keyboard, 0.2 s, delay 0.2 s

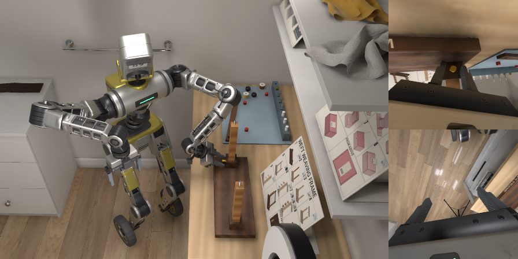R -267 1149 975, 0 100 0, 79 0 61, 110. L 131 1380 1259, 74 65 17, 1 -26 97, 36. Base. Camera 1437, 0 68 73, 100 0 0

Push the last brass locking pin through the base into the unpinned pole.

L> a13 r5 w6 i1 e2
